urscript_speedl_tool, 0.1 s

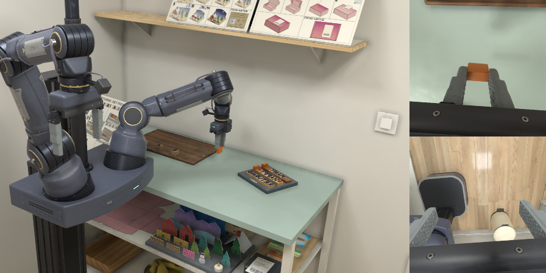R -265 391 951, 0 100 0, -51 0 -86, 110. L 107 796 1956, 0 100 0, 61 0 80, 28. Base. Camera 892, 2 36 93, 100 -5 0

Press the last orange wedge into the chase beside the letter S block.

speedl(in_tool([0.000, 0.000, 0.000, 0.00, 0.00, 0.00]), a=5) # right
rq_move(0) # right
speedl(in_tool([-0.277, 0.009, -0.005, 0.04, -0.07, 0.60]), a=5) # left
rq_move(213) # left
set_base([0.000, 0.000, 0.00])
